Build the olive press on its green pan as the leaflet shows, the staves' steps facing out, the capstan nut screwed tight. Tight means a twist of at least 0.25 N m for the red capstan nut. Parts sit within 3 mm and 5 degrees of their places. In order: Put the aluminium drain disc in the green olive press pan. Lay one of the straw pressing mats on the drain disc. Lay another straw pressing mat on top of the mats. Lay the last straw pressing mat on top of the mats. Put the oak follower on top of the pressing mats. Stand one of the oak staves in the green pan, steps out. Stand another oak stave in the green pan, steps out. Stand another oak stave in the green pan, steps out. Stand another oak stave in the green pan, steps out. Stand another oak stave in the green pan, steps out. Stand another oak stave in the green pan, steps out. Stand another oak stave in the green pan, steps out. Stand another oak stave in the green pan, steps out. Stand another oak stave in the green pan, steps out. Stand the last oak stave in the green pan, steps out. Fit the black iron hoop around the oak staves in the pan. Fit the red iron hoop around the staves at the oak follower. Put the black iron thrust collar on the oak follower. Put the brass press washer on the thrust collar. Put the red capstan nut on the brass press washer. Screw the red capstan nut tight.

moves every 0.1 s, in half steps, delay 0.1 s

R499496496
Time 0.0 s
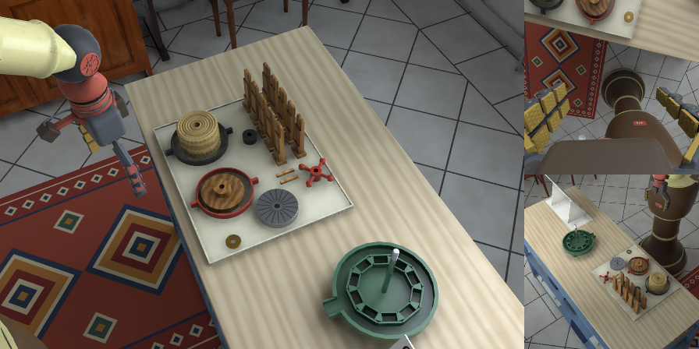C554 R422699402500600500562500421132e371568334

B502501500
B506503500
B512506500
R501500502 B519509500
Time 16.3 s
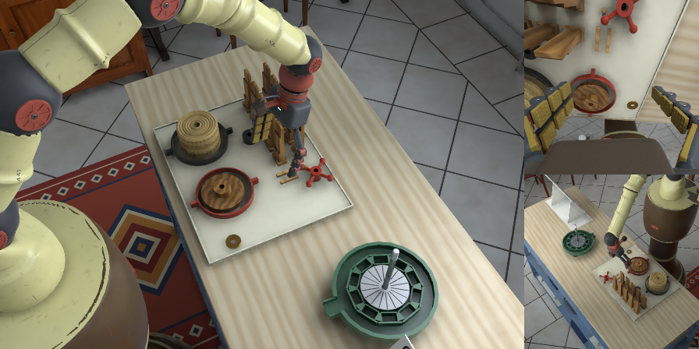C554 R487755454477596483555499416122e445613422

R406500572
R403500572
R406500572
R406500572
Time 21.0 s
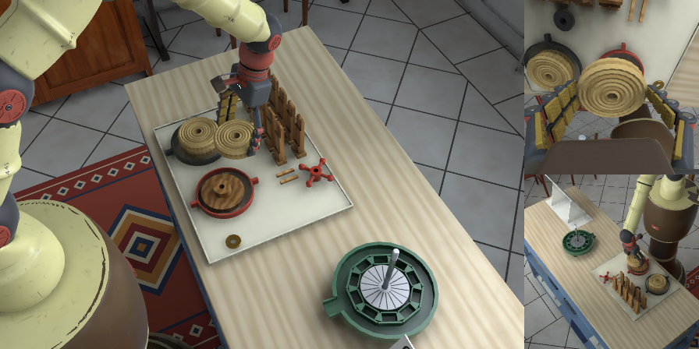C554 R475745455476596486552501415106e438603417

R577476417
R577474417499502498500
R577474417
R577474417499502498500
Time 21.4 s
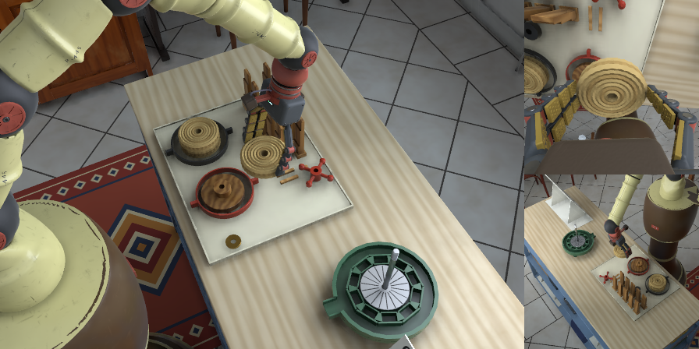C554 R494739436475596486551501414106e445601406

R577474417497502499500
R579474416497502499500
R579474416497502499500
R576474416499502498500
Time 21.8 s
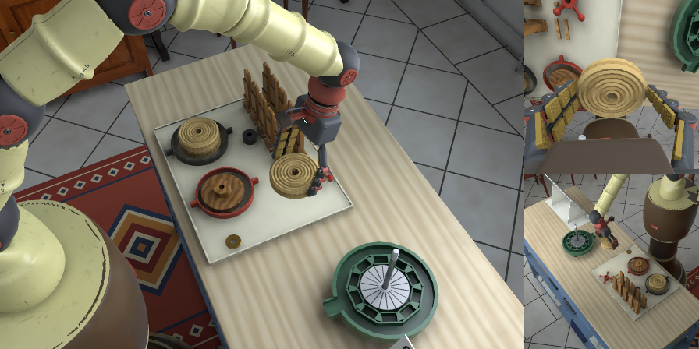C554 R508735421475596486549500413106e452602397

R576474416499502498500
R576474416499502498500
R577474417499502498500
R575476418499502498500
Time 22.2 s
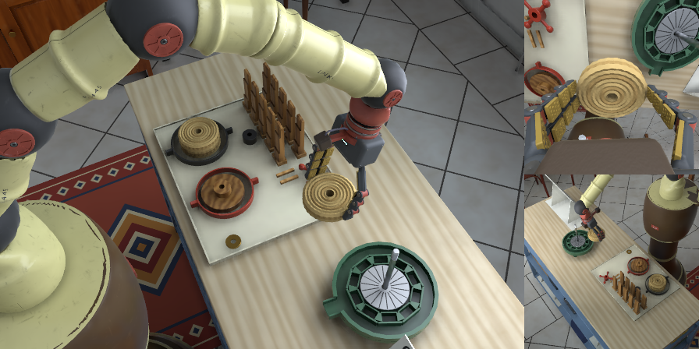C554 R525730403474596487548501412106e459605387

R575474418499502498500
R574476420
R570480422497502499500
R558488435
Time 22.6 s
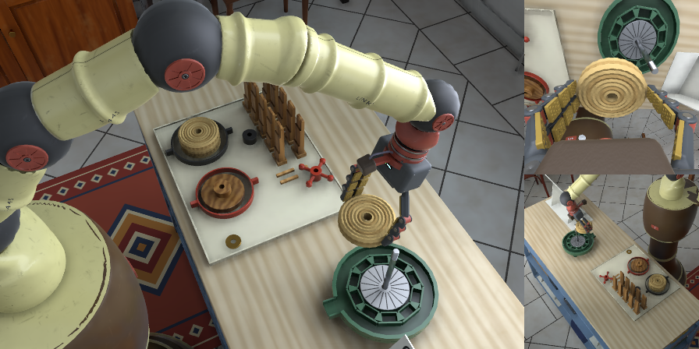C554 R543725384474596487546501411106e467611379

R543498450
R524508472
R510514486
R501512497
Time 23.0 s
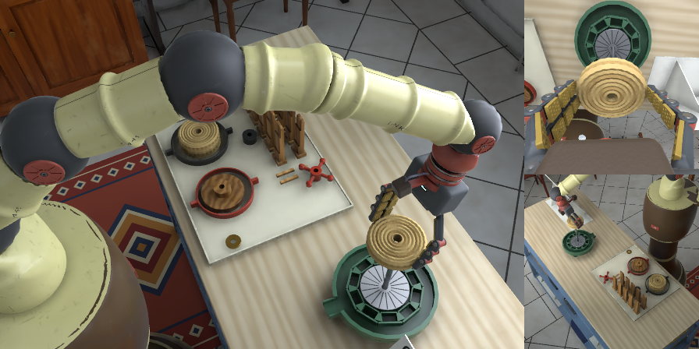C554 R550727377474596487546500411106e472616375

Re514508493
hold
R496496501
hold
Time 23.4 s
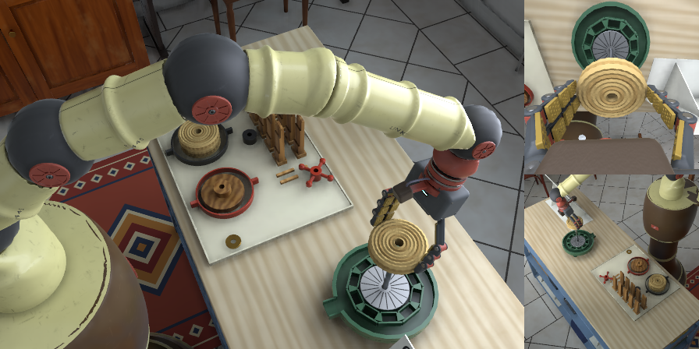C554 R550728376474596486546500411106e472616375

hold
hold
R496496501
R496494501
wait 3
R496504501
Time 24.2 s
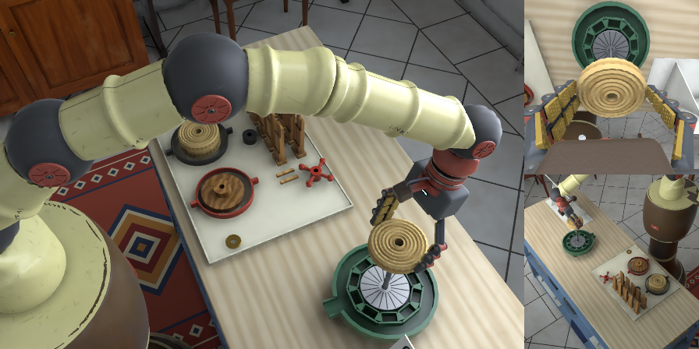C554 R550728376474596486546500411106e472616375

R497510502
R497516502
R497516502
R496524501
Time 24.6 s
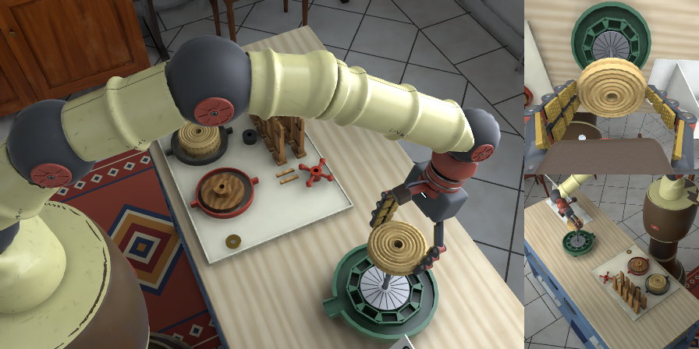C554 R550731377474596486546500411106e473618376

R496534501
R496554501
R497572499
R497584499
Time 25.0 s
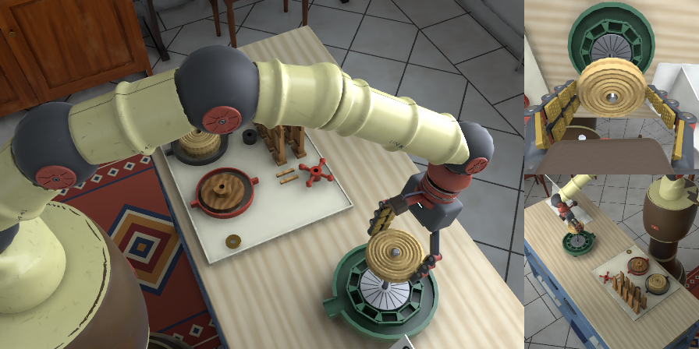C554 R550742377474596486546500411106e476624376

R497584499501500497500
R496584501
R496580501
R496570501
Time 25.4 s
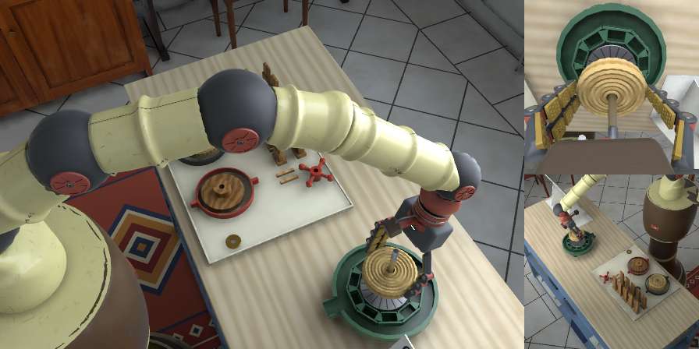C554 R550760377474596486546500411106e480635377

R498556501500500500516
R498538501
R498522501501500497500
R496506501
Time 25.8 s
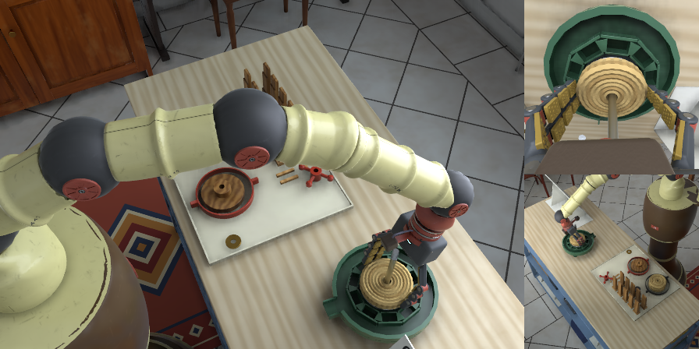C554 R550770377474596486546500411111e482641377

hold
hold
hold
hold
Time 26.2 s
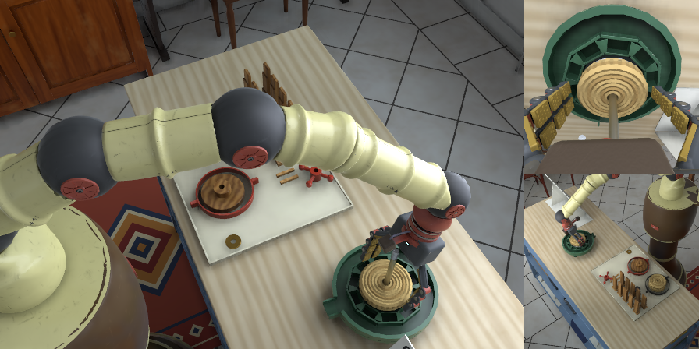C554 R550770377475596487546500411122e482641377

hold
hold
R496478501
R496456501
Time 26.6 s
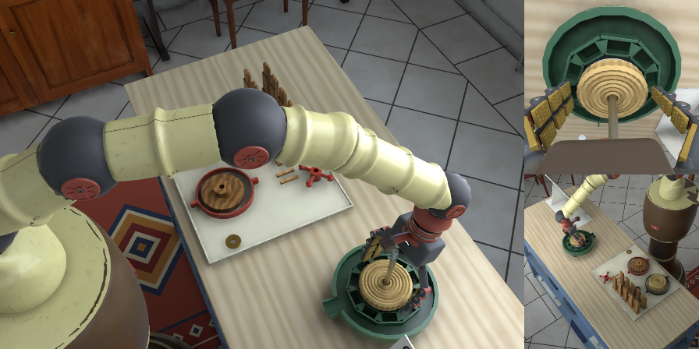C554 R550768377475596487546500411122e482640377

R496434501
R488430501
R468438502
R441456506500500500500
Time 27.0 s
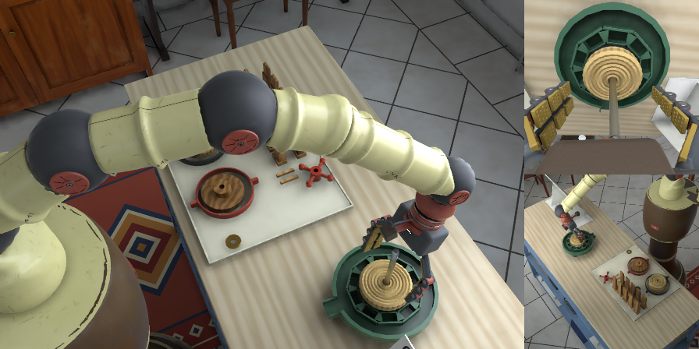C554 R547756377476596487546499411122e478629376

R411478511502500499500
R395490519502500496500
R389498536502500496500
R396502553504500495500
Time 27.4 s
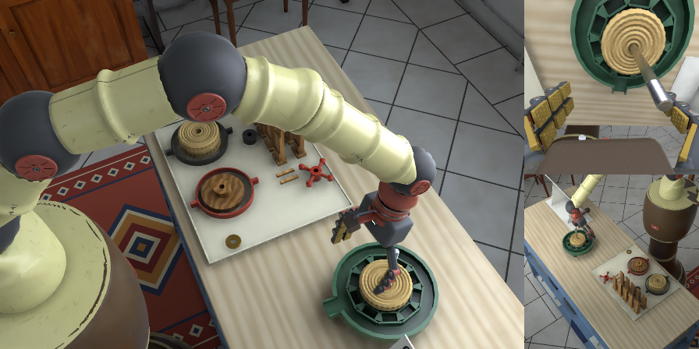C554 R528754381478597488546499411122e467614378

R404506569504500495500
R412506578502500496500
R417506584502500496500
R419506588505500497500
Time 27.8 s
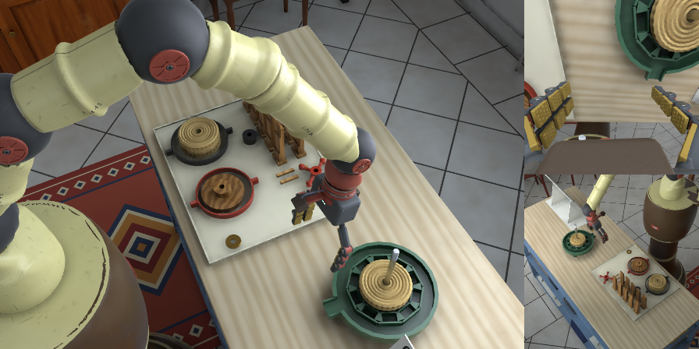C554 R509755396483598489547499412122e457606387

R421506591505502497500
R424504592504502495500
R428504594504500495500
R429506595504500495500
